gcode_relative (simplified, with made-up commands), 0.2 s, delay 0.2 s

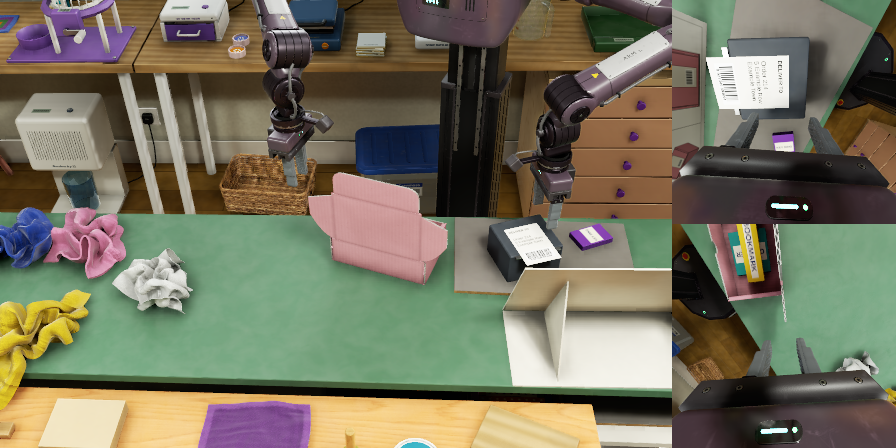R 561 -175 218, 0 5 -100, 100 0 0, 35. L 365 306 121, 0 0 -100, -82 -57 0, 72. Base. Camera 1692 515 1203, -67 -36 -65, -43 90 -5

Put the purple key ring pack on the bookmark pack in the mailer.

T1 G91 G1 X-0.2 Y0.3 Z0.1
T2 G91 G1 X-29.1 Y34.7 Z-7.7 A-0.1 B-0.1 C3.2 S71.9
